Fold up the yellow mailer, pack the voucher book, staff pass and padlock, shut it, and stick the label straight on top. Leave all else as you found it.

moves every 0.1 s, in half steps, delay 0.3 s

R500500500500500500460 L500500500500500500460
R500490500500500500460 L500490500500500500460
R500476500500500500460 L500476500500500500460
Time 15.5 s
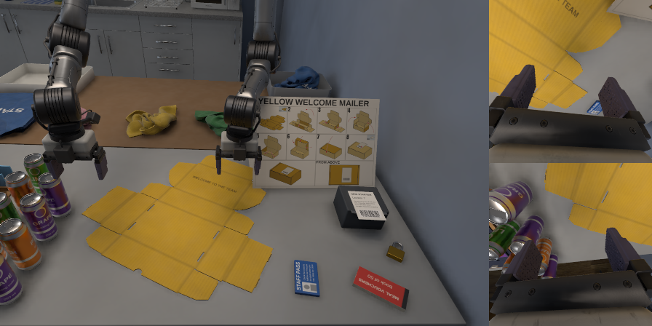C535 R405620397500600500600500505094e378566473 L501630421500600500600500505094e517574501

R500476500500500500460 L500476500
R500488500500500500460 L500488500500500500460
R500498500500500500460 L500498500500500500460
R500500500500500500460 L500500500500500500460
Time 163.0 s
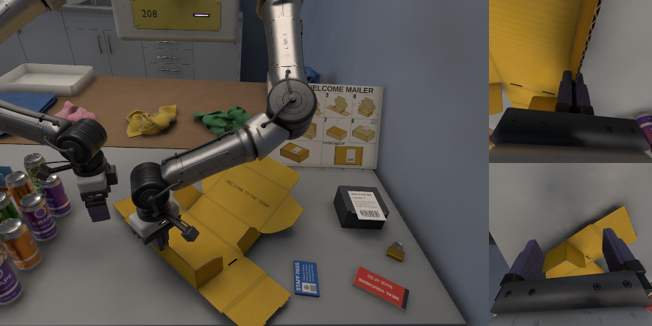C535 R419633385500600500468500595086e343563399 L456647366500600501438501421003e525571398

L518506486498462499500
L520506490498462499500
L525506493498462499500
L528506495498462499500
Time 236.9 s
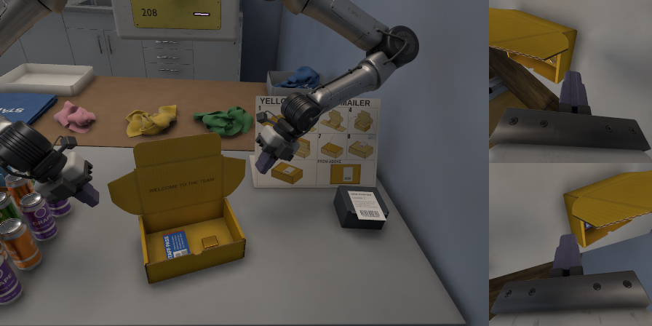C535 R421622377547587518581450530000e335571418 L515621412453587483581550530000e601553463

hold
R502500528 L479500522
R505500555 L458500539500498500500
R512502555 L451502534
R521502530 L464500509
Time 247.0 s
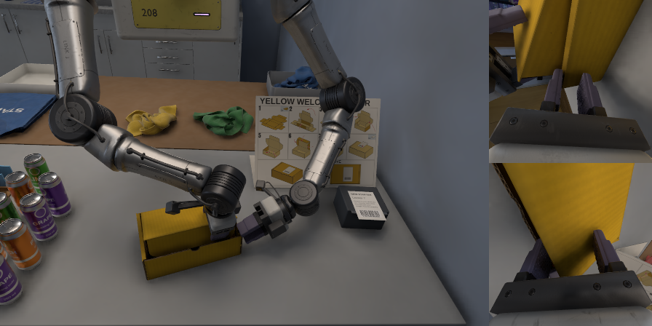C535 R488642381485591538467459585062e420581393 L505649380415542468539591515025e574587458

R499504502498500499508
R500506497485500494500
R502510494469500488500 L500502503
R502514494462500485500 L505498503
R502516494462500485500 L510492507
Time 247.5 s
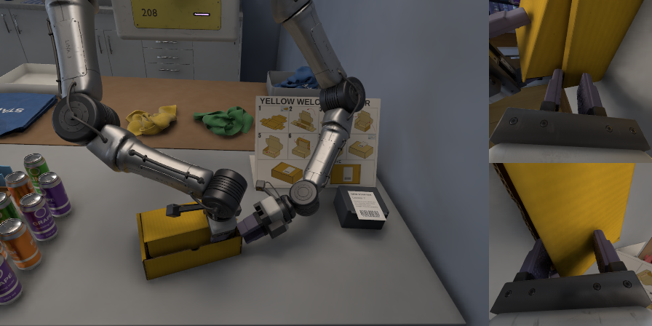C535 R488642380487593534466463587069e419581393 L505649380415542468539591515025e574587458

R502514494465500487500 L515484506
R501512496469500488500 L518480506
R500512497475500490500 L517478507
R500512500479500492500 L514478508
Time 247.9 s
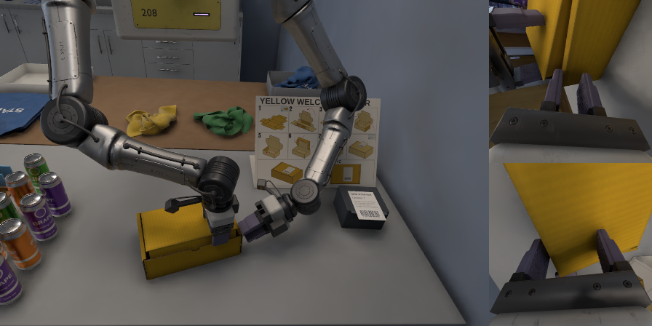C535 R488644379495599513464486592070e414583393 L506648381415542468539591515024e575586458

L511486505
hold
R498502499498500499500
hold
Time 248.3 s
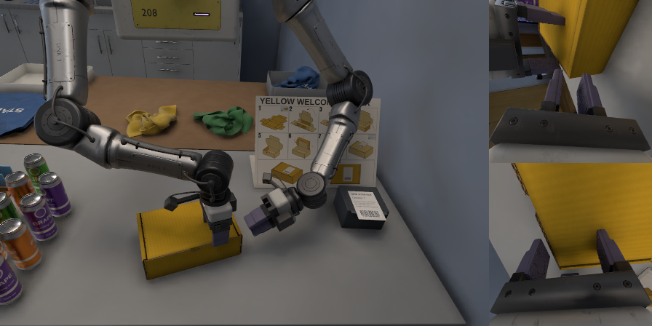C535 R488646379501600496464504593070e409585395 L509643382415542468540591515024e579582461

R498498499 L504502501501500496506
R498472499 L525504506504504473500
R491444499 L552504510509506450500
R454444492 L569500510511506439500
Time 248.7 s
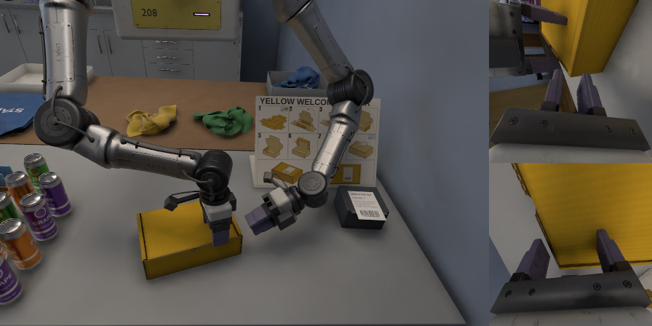C535 R488646379502600496463505593070e409585395 L510643382415542468540591515024e579582461

R409464486502500501500e405484481 L571500511511506439500
R373478485 L564504517511508439500
R368478485504500501500 L567504516511508437500
R371476484 L577500513512506435500
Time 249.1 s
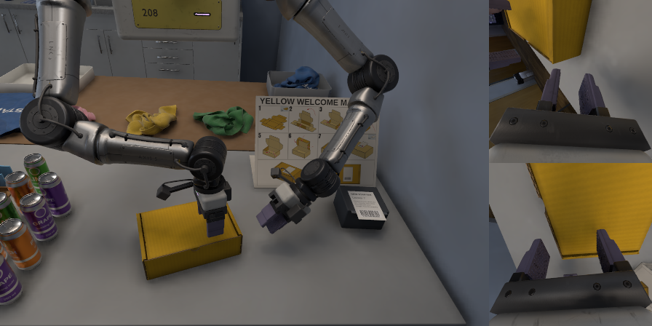C535 R480636378502600495463505593070e398582391 L522644384437574475572567518030e591566452

R371476484 L577498513512506435500
R368476485503500502500 L575498512513506433500
R370478486 L574498514512508432500e496492475
R371478484 L574496514513508433500
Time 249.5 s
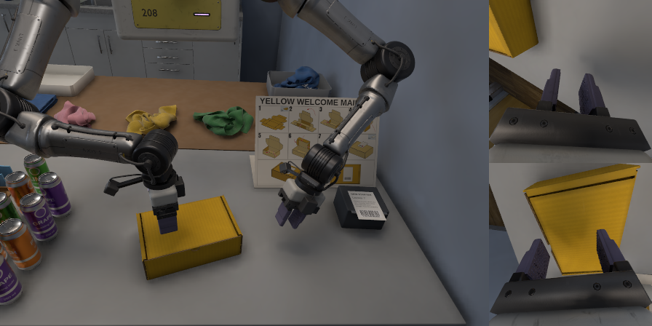C535 R456632375502600497463503593070e379579391 L535644387469594483592534518030e595560449

R371476484502500501500 L574494514512506435500
R373476485503500502500 L574492514512506435500
R378478484 L573490515512508435500
R419486489502500501500 L574488514513508433500
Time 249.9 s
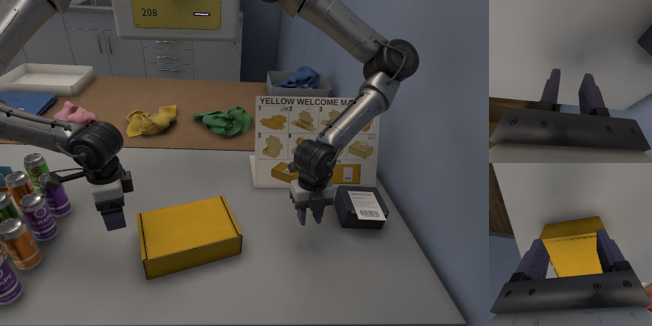C535 R426626372501600499463502593070e349567397 L552643390520598492597481514030e594558444

R466494496 L572488512513506433500e481512472
L571488514513506433500e479514470
L570484513514506436500
L542490510510504458500
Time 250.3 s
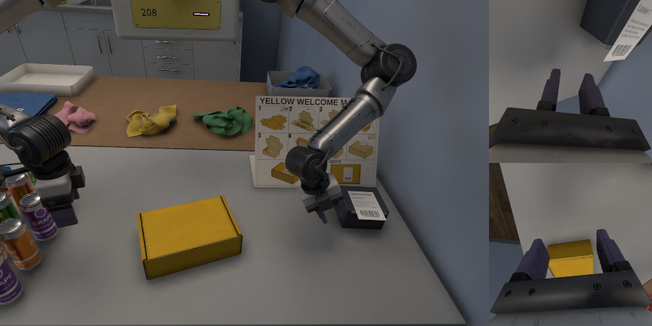C535 R409623369500600500463500593070e337559403 L565641393556583497583444507030e592559441

L517496504506502482500
hold
R500500500
hold
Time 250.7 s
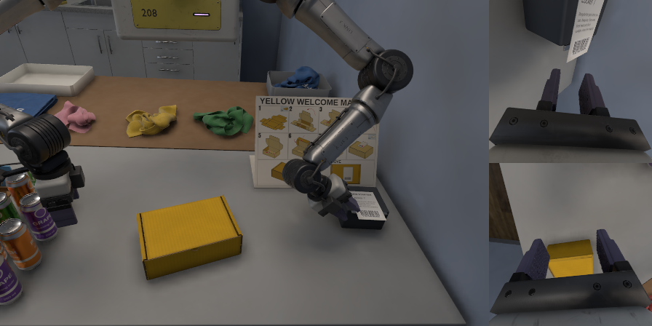C535 R409623369500600500463500593070e337559403 L576638395581558499558419500030e589562437

hold
L510524507
L523544512
L545542513
L560522506
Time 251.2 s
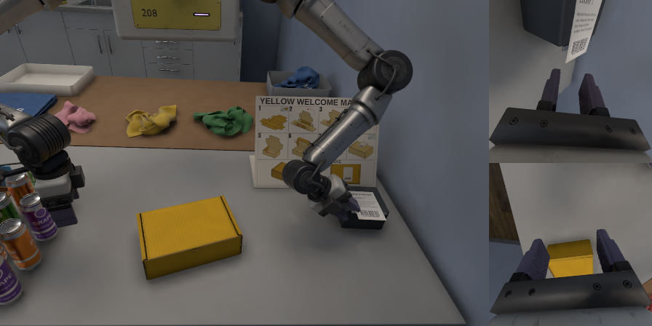C535 R409623369500600500463500593070e337559403 L577638395582557499557418499030e588562437

L547506499
hold
L506498502500500500469
hold
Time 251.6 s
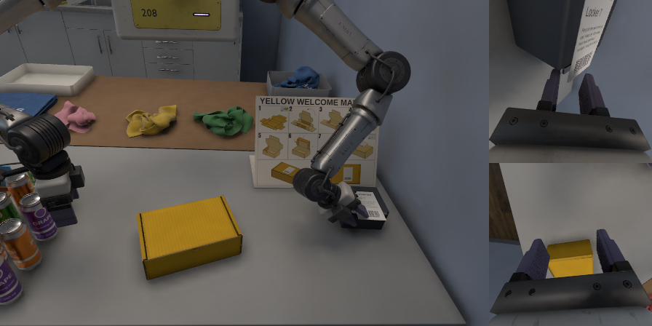C535 R409623369500600500463500593070e337559403 L586646396582557499557418499031e589563439

hold
hold
hold
hold
hold
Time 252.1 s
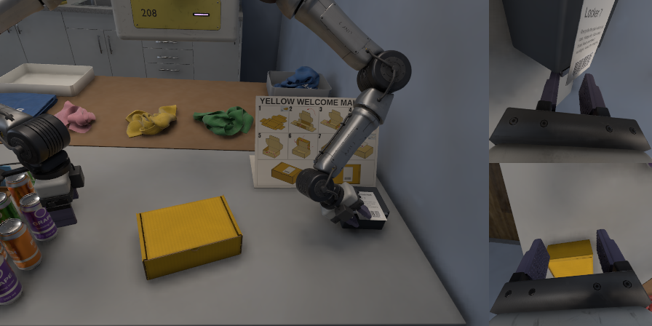C535 R409623369500600500463500593070e337559403 L586646396582558499558418500031e590563440

hold
hold
hold
hold
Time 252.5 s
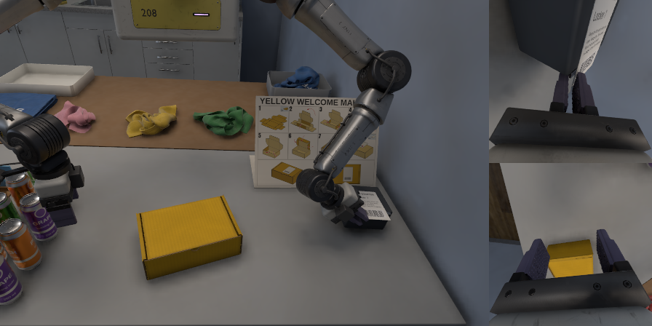C535 R409623369500600500463500593070e337559403 L587646396582557499557418500010e589563440

hold
L503498502500500503520
hold
hold
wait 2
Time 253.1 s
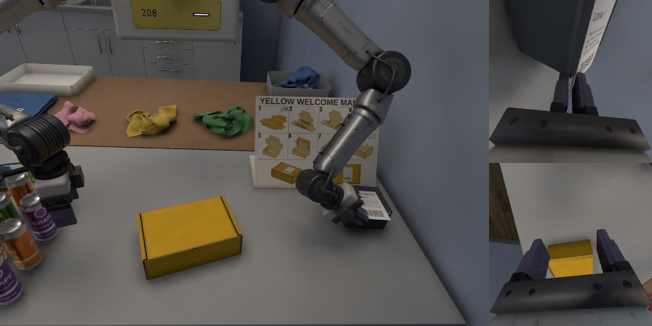C535 R409623369500600500463500593070e337559403 L587646396583556499556417500010e589563440

hold
L497500500502500501500
hold
hold
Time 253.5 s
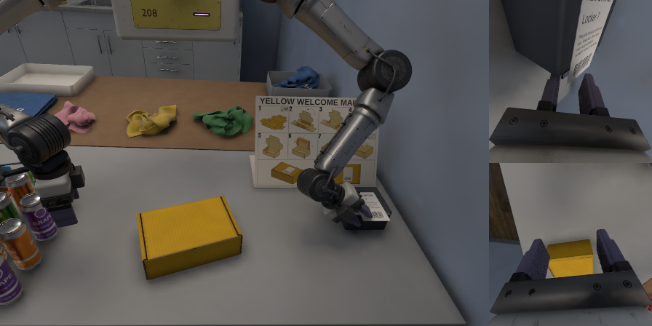C535 R410623369500600500463500593070e337559403 L587645396582557499557418500030e590562440

hold
L501500491500494500500
L504500483500488500500
L513500485500490500500
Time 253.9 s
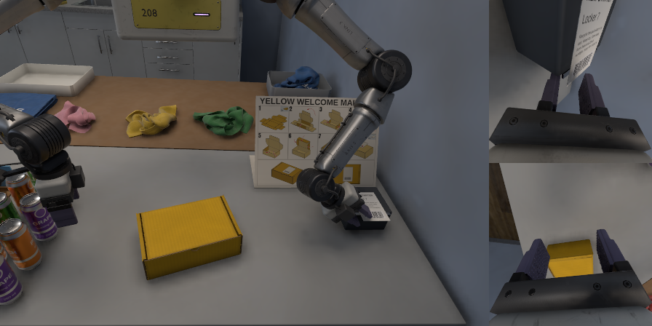C535 R409623369500600500463500593070e337559403 L587645396582557500557418500030e590563440

L521502495
L518502503
hold
hold
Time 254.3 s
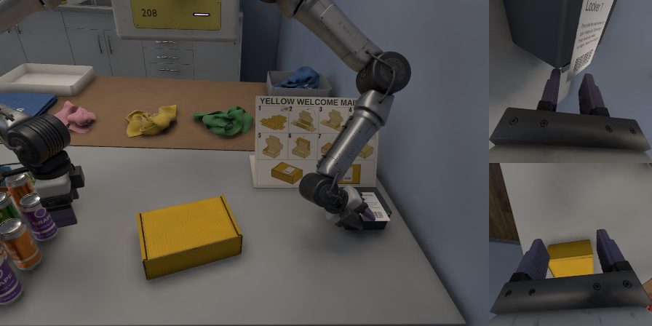C535 R409623369500600500463500593070e337559403 L589646394582557504557418503030e589563439

L498500499500500500470
hold
hold
hold
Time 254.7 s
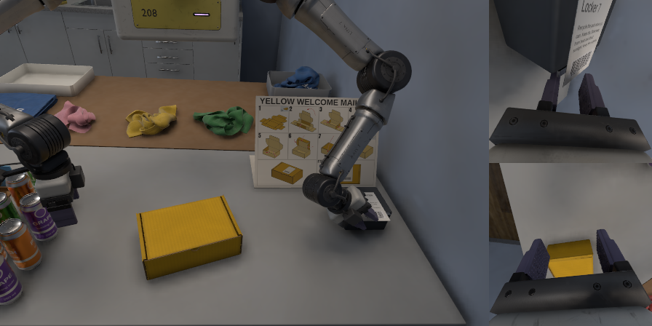C535 R409623369500600500463500593070e337559403 L590646394582557504557418503030e589563439

hold
hold
hold
hold
hold
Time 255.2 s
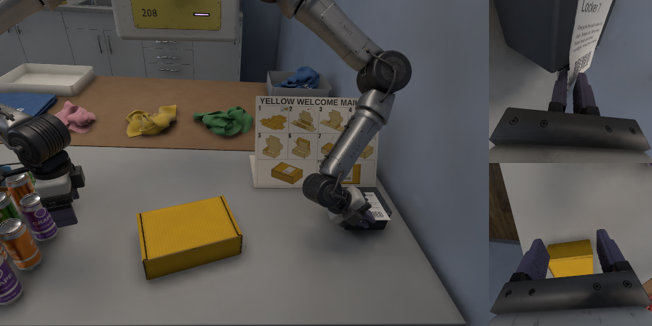C535 R409623369500600500463500593070e337559403 L590646394582557504557418503004e589563439

hold
hold
hold
L498490503e508486499
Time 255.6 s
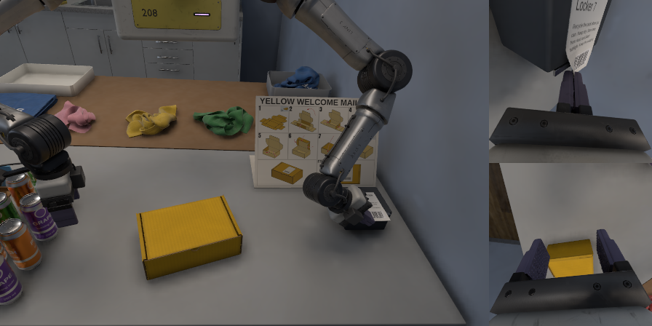C535 R410623369500600500463500593070e337559403 L591645394583556504556417502000e589563439

L497470508
L495446514
L497432518
L498420516
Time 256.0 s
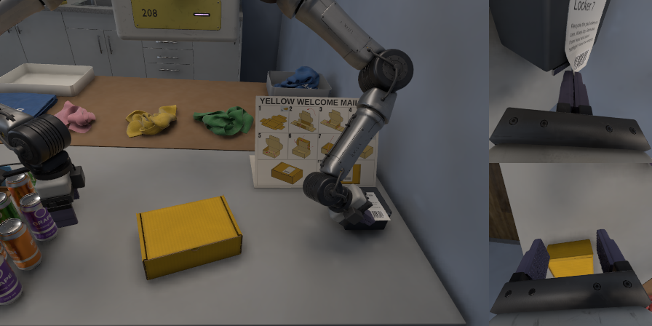C535 R409623369500600500463500593070e337559403 L591643394582557504557418502000e590562439

L493418513499498502500
L452446498499494509500
L407480483497492515500e480514466
L376502470496490519500e461534448
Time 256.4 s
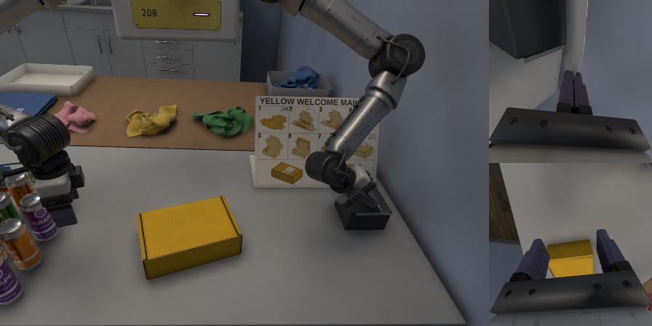C535 R409623369500600500463500593070e337559403 L590629398582558504557418503000e596554443

L376504470496488519500e457538447
L379502473496488522500e452540451
L379502473496488522500e448542453
L377502473496490522500e444528440
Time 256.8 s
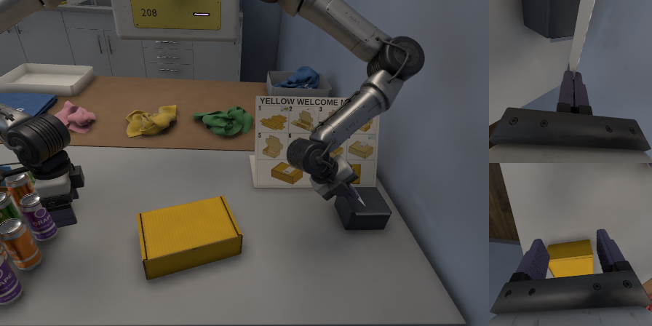C535 R409623369500600500463500593070e337559403 L571625394575566507566425508000e594555439

L377504473495490521500e443504422
L379502470495490521500e440482408
L379502470495488521500e435470405
L378502472496488522500e432482420
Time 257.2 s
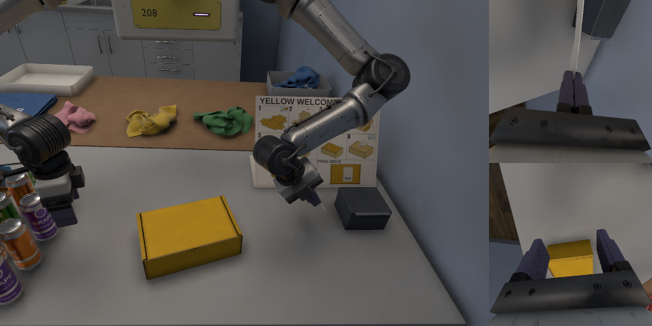C535 R409623370500600500463500593070e337559403 L543625388561578510576438517000e580562424

L378500472496488522500e430504443
L378502472496488522500e427522460
L378502472496490522500e424526468
L376502470495490521500e422526471
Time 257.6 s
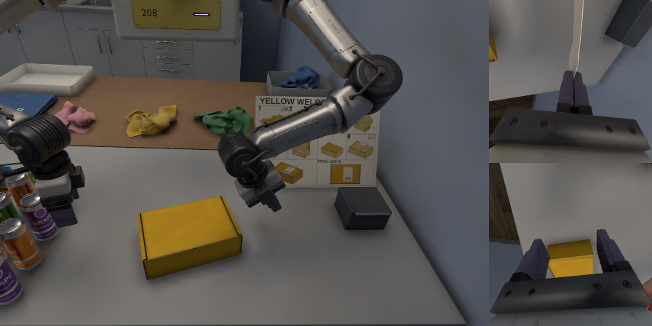C535 R409623369500600500463500593070e337559403 L521625383550586512582448524000e570559410

L384500473495490521500e427522475
L426500484
L473500493
hold
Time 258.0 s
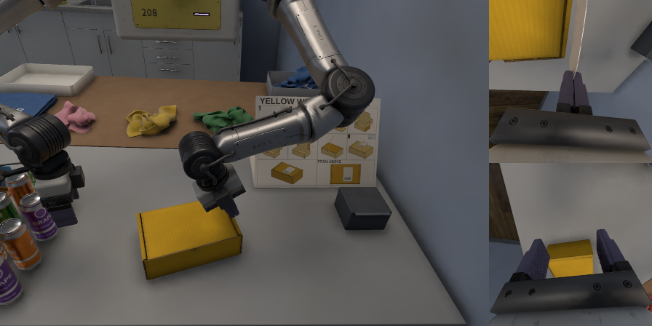C535 R409623369500600500463500593070e337559403 L493626376534593513587464533000e551564401

L503500500499500502500
hold
L499504502
L491518499
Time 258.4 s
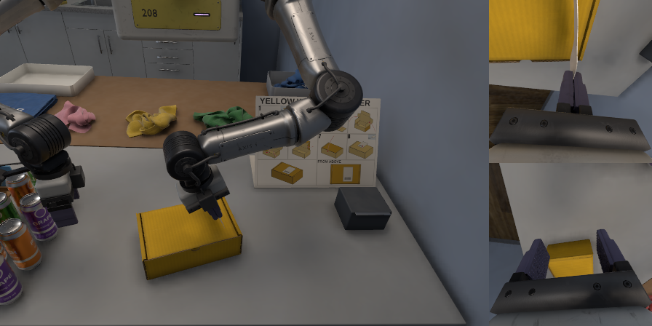C535 R409623369500600500463500593070e337559403 L489626375532594513587465534000e548565400

L482534494
L470540491499500502500
L465538487498500503500
L463538486497500508500
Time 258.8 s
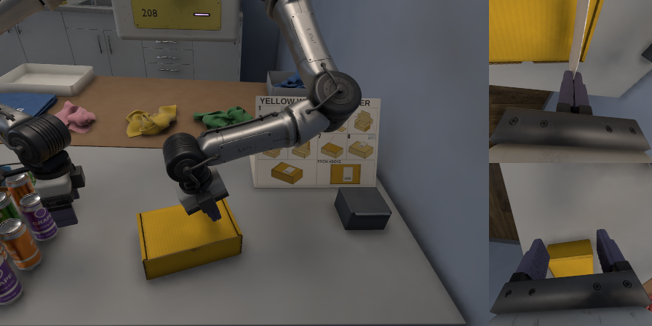C535 R409623369500600500463500593070e337559403 L487629375532594513588466534000e546567400

L465544487495500514500
L471546489492500519500
L477542491491500523500
L489528495493500517500
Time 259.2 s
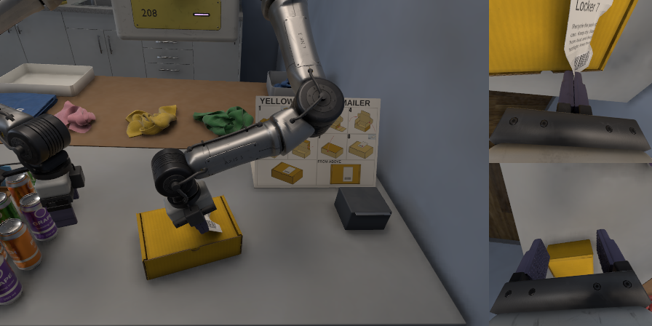C535 R409623369500600500463500593070e337559403 L480637372527596511589471535000e539571401

L497510498
hold
hold
L500506500496500509500
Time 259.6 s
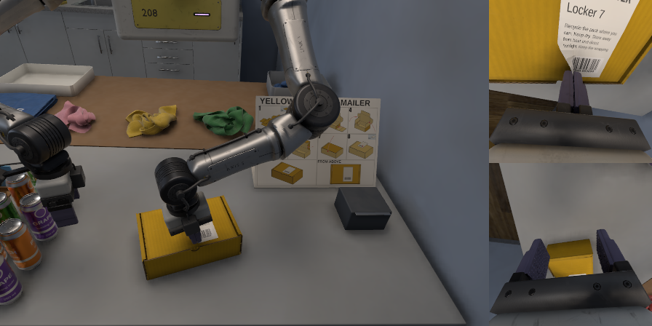C535 R410623370500600500463500593070e337559403 L477642371516598507592482536000e539573403

L500504500493500517540
L502502501494500515540
L500502503497500508540
L499502502499500502540e504494498
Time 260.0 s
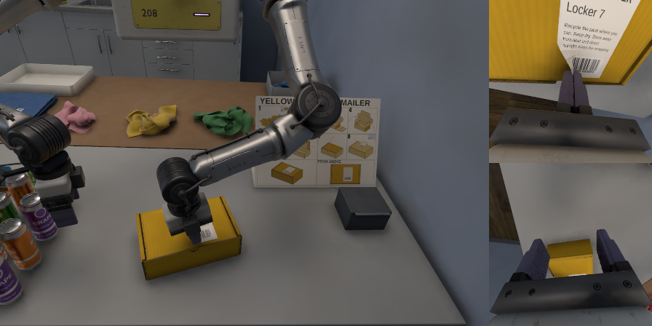C535 R409623369500600500463500593070e337559403 L477643371513599506592486536000e540574404

L499502502500500500540
L500502500500500500537
hold
hold
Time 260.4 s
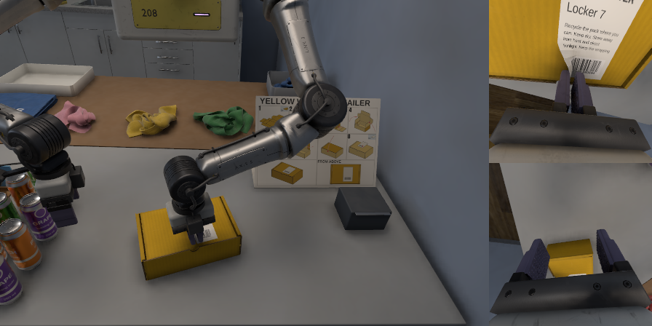C535 R409623369500600500463500593070e337559403 L477643371508600504593491536016e543573405

hold
hold
hold
hold
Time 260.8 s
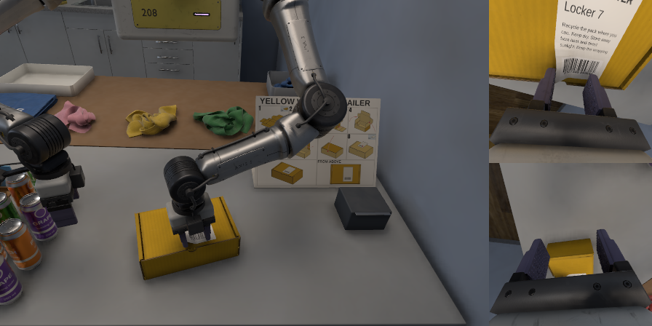C535 R409623369500600500463500593070e337559403 L477643371508600504593491536044e543573405

L491498496497504505500
L482496494496506509496
L485486497496504512500
L496478502497500510488
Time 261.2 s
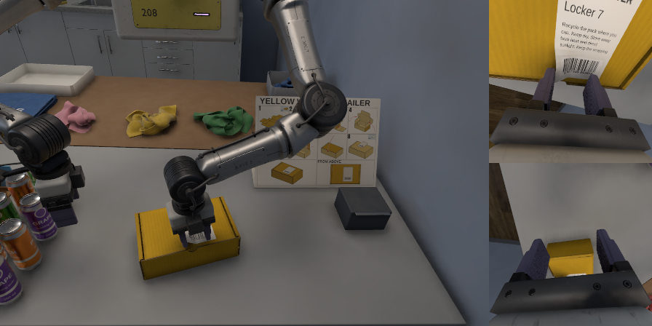C535 R409623369500600500463500593070e337559403 L477643371508600504593492536044e543573405

L516488519500500507500
L526508533504500505500
L520532531
L506544516
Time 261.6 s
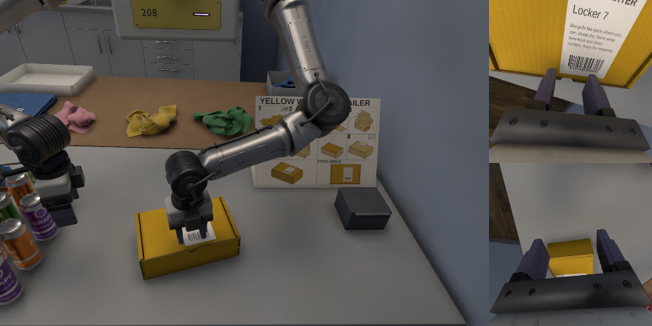C535 R409623369500600500463500593070e337559403 L476640371500600501594500534033e547573406

L498536503
hold
L500490503
L497478510
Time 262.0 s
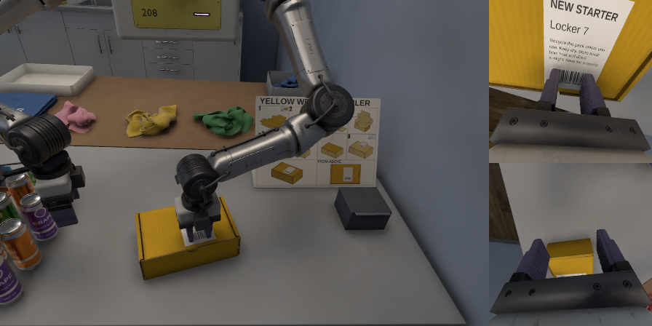C535 R409623370500600500463500593070e337559403 L478646375499600503594500534032e549576410

L487486535
L479506556e499512512
L482520549
L490514520
